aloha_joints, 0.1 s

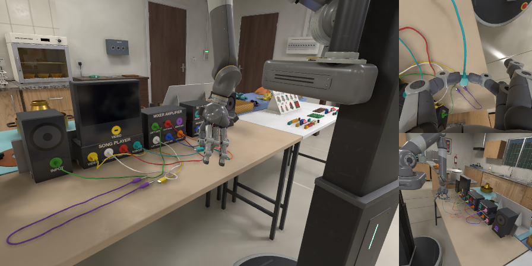R joints -48 48 -12 139 -41 -31 -75, 311 250 112, 1 26 -96, -99 15 3, 13, tips 0 -21 157, 30 94 177, 0 15 160, -30 94 176. Torso joints 935. Base. Camera -344 649 437, 82 -47 -32, -49 -87 4
[-0.836, 0.844, -0.202, 2.433, -0.712, -0.535, -1.310, 0.08, 0.000, -0.021, 0.157, 0.030, 0.094, 0.177, 0.000, 0.015, 0.160, -0.030, 0.094, 0.176, 0.935, 0.000, 0.000, 0.000]

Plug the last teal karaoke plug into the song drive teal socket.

[-0.708, 0.750, -0.197, 2.456, -0.822, -0.466, -1.217, 0.00, 0.000, -0.008, 0.150, 0.030, 0.093, 0.177, 0.000, -0.008, 0.145, -0.030, 0.095, 0.176, 0.935, 0.000, 0.000, 0.000]
